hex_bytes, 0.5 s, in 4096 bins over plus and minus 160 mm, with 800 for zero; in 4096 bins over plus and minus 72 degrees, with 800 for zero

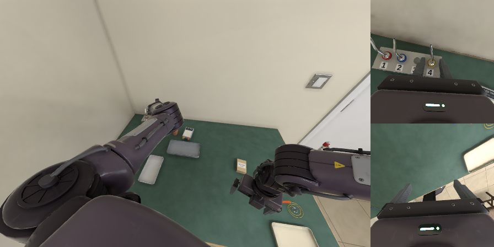R 232 520 137, 0 100 0, 84 0 -55, 110. L -179 617 746, 1 71 70, 100 0 -1, 36. Base. Head 33 43. Camera 711, 0 68 73, 100 0 0

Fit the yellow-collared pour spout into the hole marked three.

8008008008008008000008067FC8A8800800800AC4800800800800800
